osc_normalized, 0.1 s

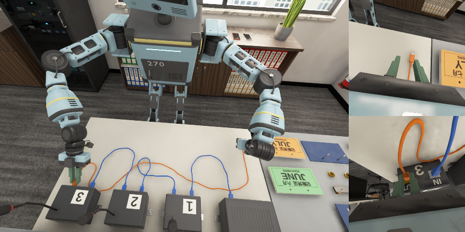R 706 -323 55, 67 1 -74, -1 100 0, 15. L 443 443 64, -65 3 -76, 4 100 1, 36. Base. Camera 910 99 789, -64 -2 -77, -8 100 3

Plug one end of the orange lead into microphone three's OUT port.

[0.042, 0.002, -0.002, 0.000, 0.000, 0.000, 1.00, 0.000, 0.000, 0.000, 0.000, 0.000, 0.000, 0.35, -0.002, 0.000, -0.001]
